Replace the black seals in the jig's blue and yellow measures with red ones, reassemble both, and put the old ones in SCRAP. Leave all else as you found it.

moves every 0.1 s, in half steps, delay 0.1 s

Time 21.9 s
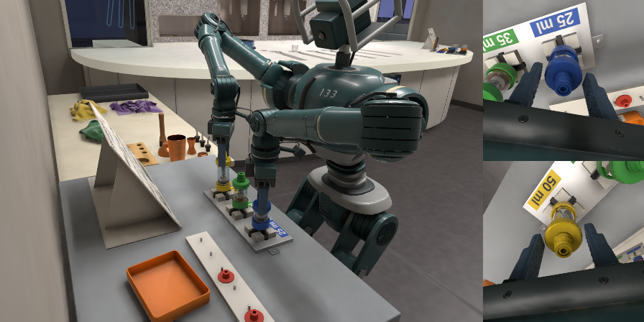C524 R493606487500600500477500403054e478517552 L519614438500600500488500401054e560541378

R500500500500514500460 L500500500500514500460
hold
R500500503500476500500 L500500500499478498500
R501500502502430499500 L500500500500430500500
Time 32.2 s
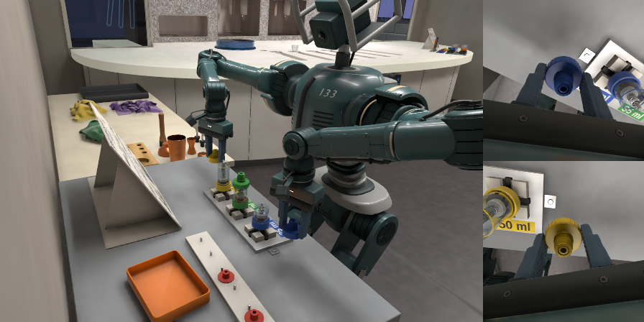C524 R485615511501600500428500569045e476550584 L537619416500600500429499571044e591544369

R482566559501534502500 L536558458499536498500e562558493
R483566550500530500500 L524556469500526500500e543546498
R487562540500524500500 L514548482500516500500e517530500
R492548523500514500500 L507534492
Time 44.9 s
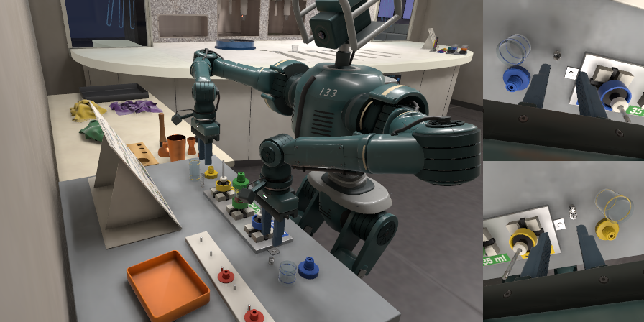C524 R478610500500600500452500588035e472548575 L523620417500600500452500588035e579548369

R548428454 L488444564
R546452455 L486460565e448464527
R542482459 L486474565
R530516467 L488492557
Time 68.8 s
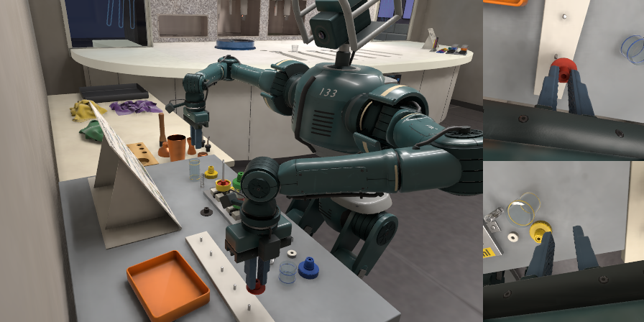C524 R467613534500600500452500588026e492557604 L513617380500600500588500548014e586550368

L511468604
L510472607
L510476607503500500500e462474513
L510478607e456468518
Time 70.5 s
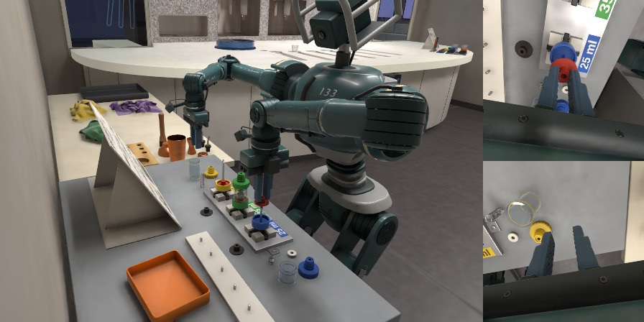C524 R467613534500600500452500588026e492557604 L519609438500600500588500548014e561539378

L500536500
L500546500e488516501
L500552500
L500544500
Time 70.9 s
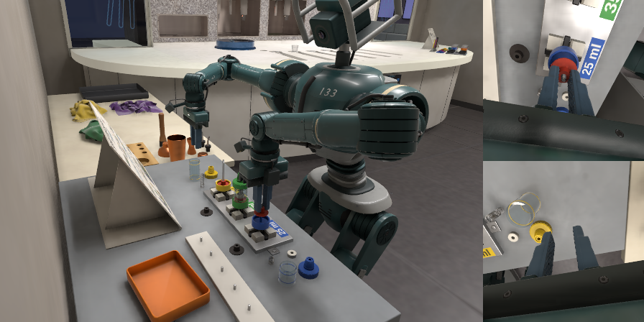C524 R467613534500600500452500588026e492557604 L519617438500600500588500548014e560542378

L500528500
hold
hold
L500500500
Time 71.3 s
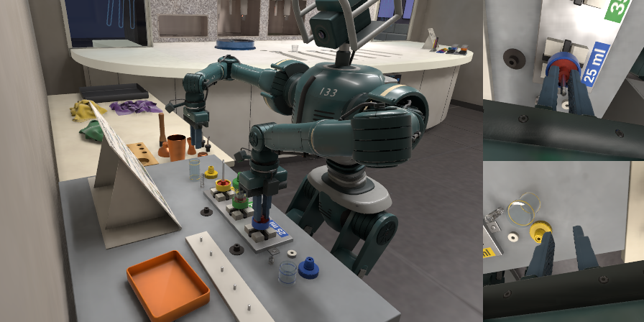C524 R467613534500600500452500588026e492557604 L519622438500600500588500548014e558545378

hold
L500500500500500500514
L500500500500500500512
hold
hold
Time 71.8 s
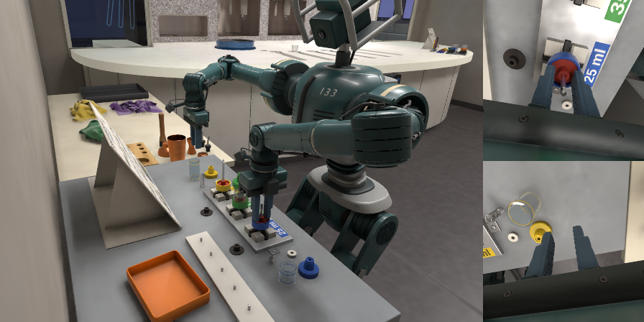C524 R467613534500600500452500588026e492557604 L519622438500600500588500548027e558545378

R500500500500500500509 L502498499
R502494496 L505484496500492500500
R507490492 L507472492500478500509
R520500480 L517478482500454500500
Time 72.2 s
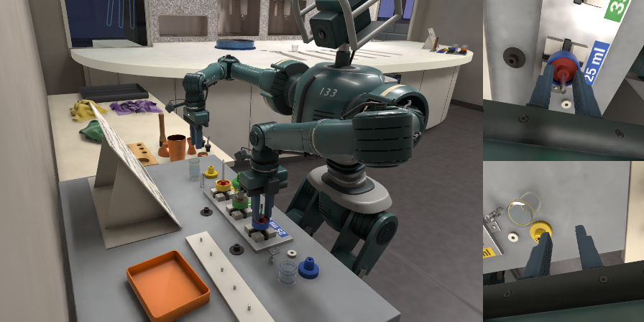C524 R467613534500600500452500588035e491557604 L519621437500600500587500550026e559545378

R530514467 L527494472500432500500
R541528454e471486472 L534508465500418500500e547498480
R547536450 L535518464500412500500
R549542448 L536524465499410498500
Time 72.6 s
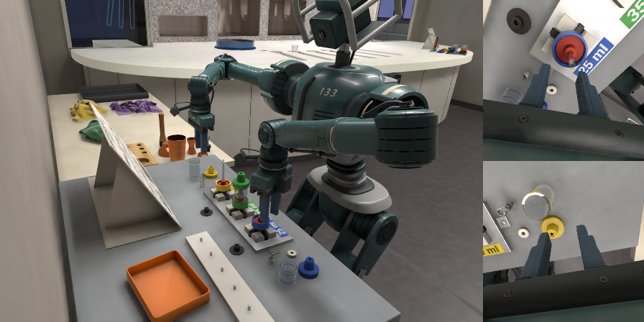C524 R473615527501600500452500588035e487555600 L524619432500600500556500583035e567544374

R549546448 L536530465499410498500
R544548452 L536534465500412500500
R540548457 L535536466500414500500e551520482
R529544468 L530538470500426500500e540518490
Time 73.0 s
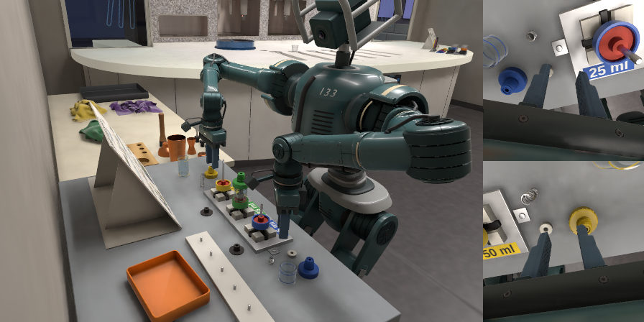C524 R483625517500600501452500588035e478554589 L532625425500600500493500600035e578548370

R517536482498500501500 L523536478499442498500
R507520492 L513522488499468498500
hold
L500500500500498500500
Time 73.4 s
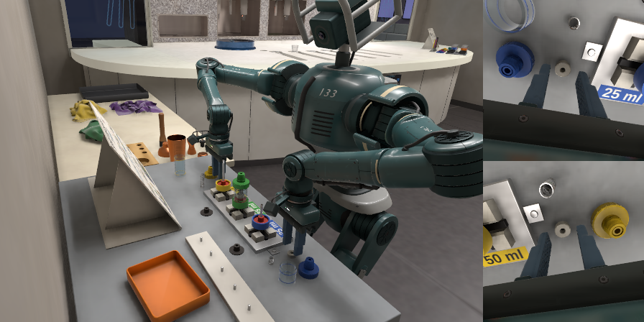C524 R488632512500600500452500588035e474556582 L537632420500600500453500588035e584552368

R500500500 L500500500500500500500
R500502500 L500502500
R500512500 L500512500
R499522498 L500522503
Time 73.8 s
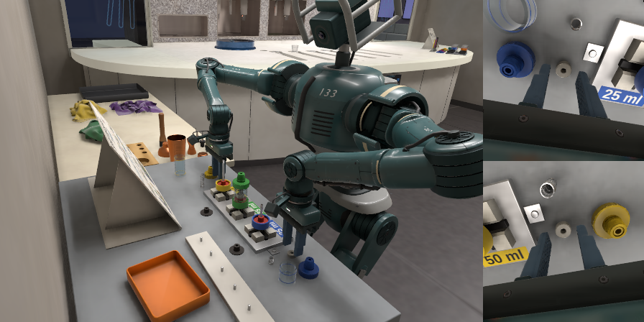C524 R488632512500600500452500588035e474556582 L537632420500600500452500588035e584552368

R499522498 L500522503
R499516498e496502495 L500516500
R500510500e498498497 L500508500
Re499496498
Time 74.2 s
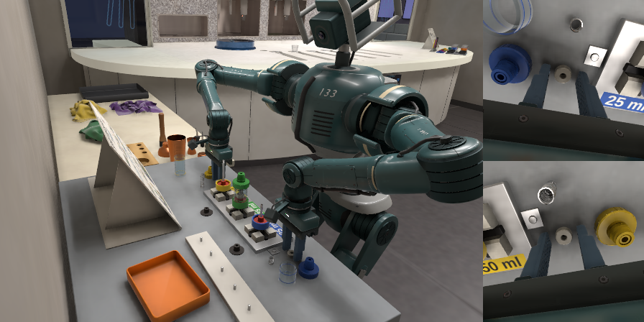C524 R487637512500600500452500588035e473558581 L537636420500600500452500588035e583554368

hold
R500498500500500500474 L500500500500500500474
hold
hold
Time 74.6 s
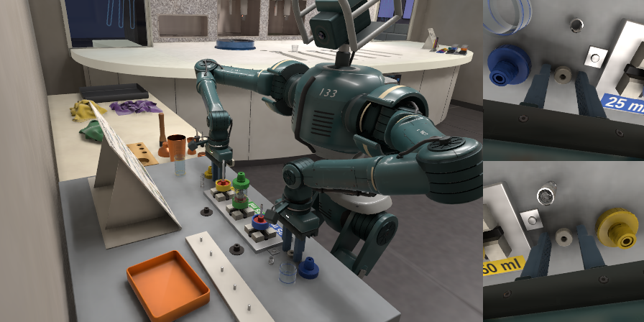C524 R487637512500600500452500588031e473557581 L537637420500600500452500588029e583554368

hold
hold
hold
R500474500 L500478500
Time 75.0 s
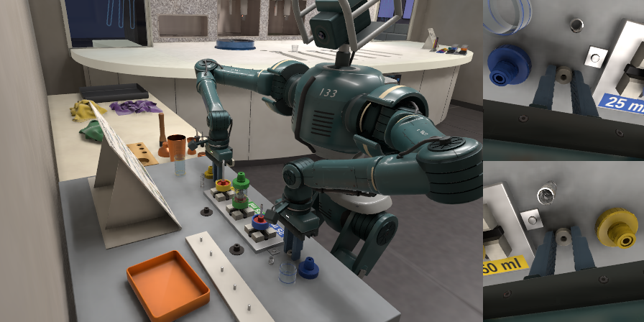C524 R487637512500600500452500588021e473557581 L537637420500600500452500588021e583554368

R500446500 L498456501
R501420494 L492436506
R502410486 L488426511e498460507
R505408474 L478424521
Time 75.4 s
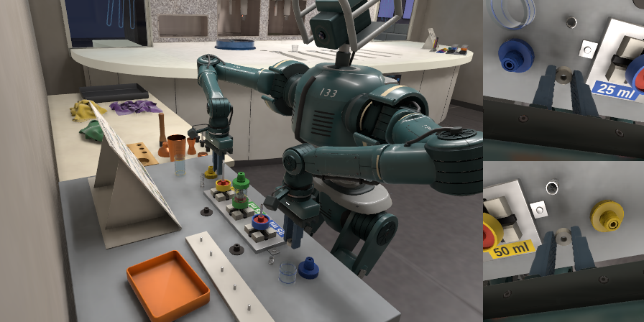C524 R487624511500600500452500588021e474554583 L536626421500600500452500588021e584551368

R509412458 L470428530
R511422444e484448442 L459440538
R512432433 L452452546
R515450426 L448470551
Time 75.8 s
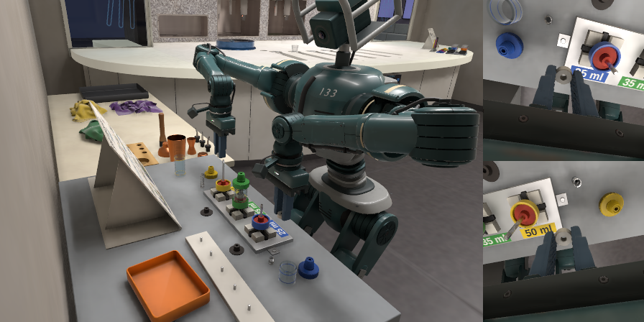C524 R489606501500600500452500588021e472544575 L529612428500600500452500588021e577542371

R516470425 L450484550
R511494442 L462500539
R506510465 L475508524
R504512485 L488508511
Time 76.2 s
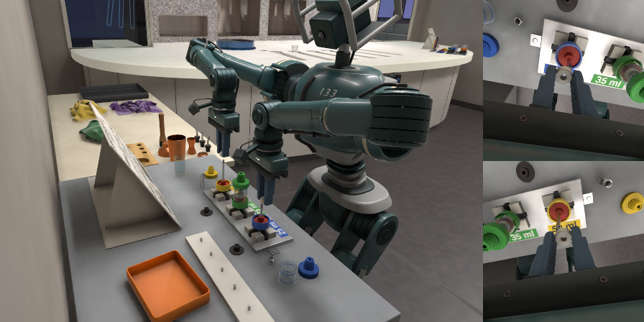C524 R492601488500600501452499588021e469538559 L520609437501600500452500588021e563538378

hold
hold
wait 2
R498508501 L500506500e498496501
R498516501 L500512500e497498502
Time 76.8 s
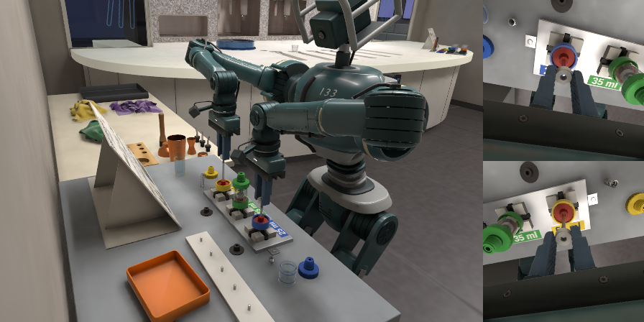C524 R492602487500600500452500588021e469538557 L519610438500600500452500588021e561538378

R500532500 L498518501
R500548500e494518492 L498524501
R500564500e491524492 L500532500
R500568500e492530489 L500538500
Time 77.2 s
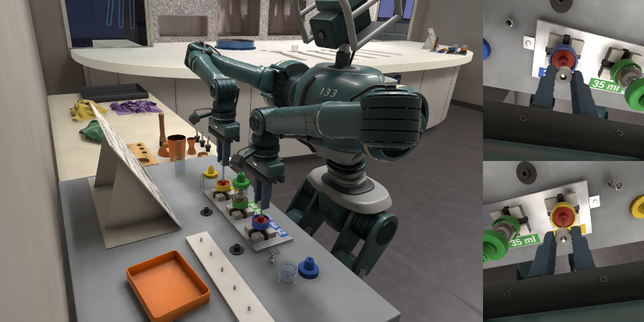C524 R492609487500600500452500588021e468541556 L519614438500600500452500588021e560539379

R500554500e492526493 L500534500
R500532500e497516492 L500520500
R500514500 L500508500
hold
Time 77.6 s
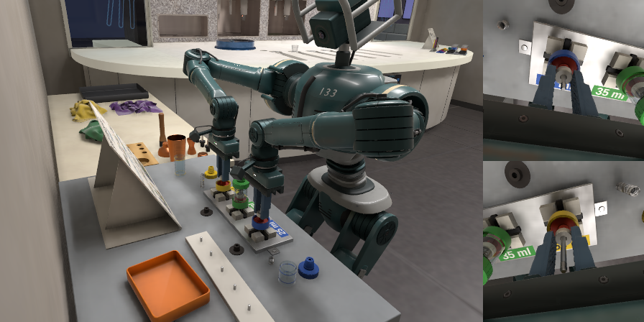C524 R492620487500600500452500588021e466546554 L519620438500600500452500588021e558542379

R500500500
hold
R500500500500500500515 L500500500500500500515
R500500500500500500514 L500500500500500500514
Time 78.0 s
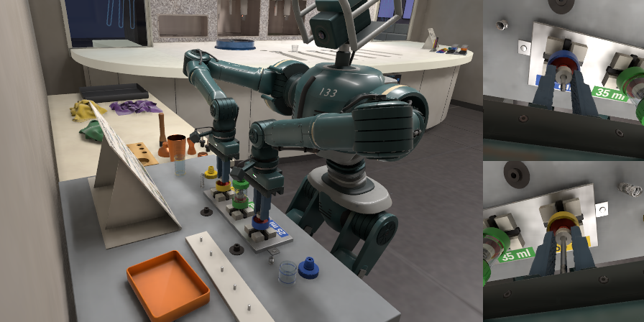C524 R492621487500600500452500588021e466546554 L519620438500600500452500588021e558542379

hold
hold
R500494500 L500496500
R500472500 L500478500
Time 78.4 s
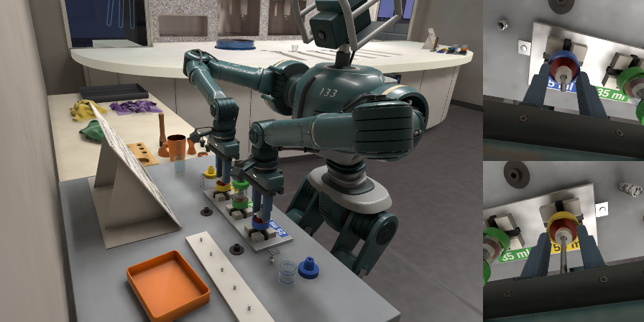C524 R492621487500600500452500588035e466546554 L519620438500600500452500588035e558542379

R500444500 L499456498
R500420500 L501442494
R497408502500500500491 L502440486500500500491
R490422507e514464522 L505458476
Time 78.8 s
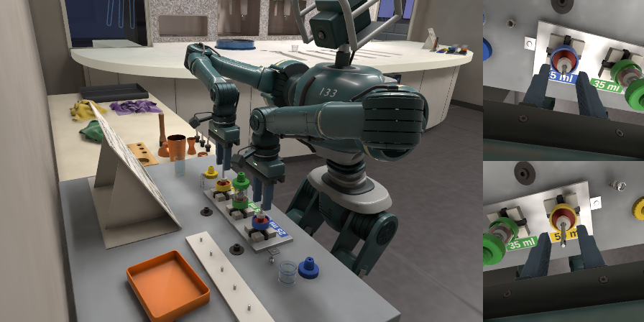C524 R492608487500600500452500588035e467542556 L519611437500600500452500588034e561539378

R484446515e513474528 L506482468
R473482528 L508514457
R465514536 L509538446
R457548542 L512556443
